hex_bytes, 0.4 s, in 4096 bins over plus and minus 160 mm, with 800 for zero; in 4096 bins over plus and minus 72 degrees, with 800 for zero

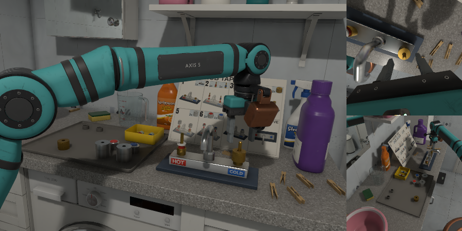R 207 254 727, 0 100 0, 96 0 27, 58. Camera 381, 1 26 97, 100 -4 0

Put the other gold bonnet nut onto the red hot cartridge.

9C15544DB7FF800555788
